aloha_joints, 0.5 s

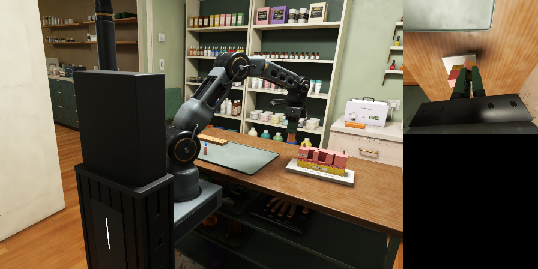R joints 26 33 75 1 72 -124, 538 -206 149, 1 0 -100, 99 14 0, 9. Torso joints 430. Base. Camera -559 -492 432, 79 54 -28, 57 -82 3
[0.451, 0.568, 1.317, 0.021, 1.261, -2.168, 0.10, 0.430, 0.000, 0.000, 0.000]

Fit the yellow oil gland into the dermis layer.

[0.657, 0.631, 1.093, 0.014, 1.429, -1.703, 0.00, 0.430, 0.000, 0.000, 0.000]
